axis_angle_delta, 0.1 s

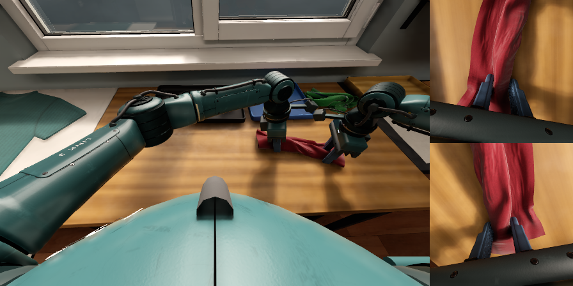R 388 -351 14, 0 0 -100, 97 -25 0, 29. L 429 -204 16, -8 -28 -96, -97 25 0, 27. Base. Head 0 52. Camera 105 0 431, 62 0 -78, 0 -100 0

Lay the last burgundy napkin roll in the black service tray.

right position: 0.0 0.0 0.0; rotation: 0.02 1.00 -0.05 0.5; gripper: 2.2
left position: 0.0 0.0 0.0; rotation: 0.67 0.58 -0.47 0.1; gripper: 2.0
head: 0.0 -0.1
